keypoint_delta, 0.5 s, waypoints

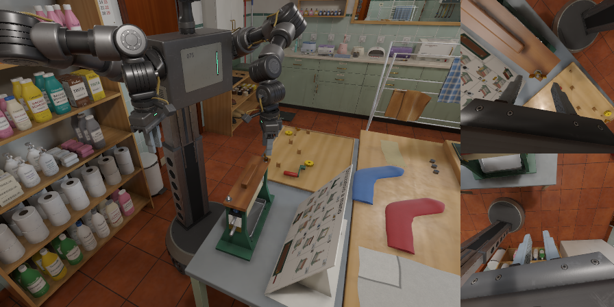R -237 384 629, 0 100 0, -27 0 -96, 24. L 125 490 778, 0 100 0, -6 0 100, 59. Base. Camera 1614, -1 55 83, 100 3 0

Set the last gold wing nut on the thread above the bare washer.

R500500500499500500499500500 L499500500501499505501499496 B500500513
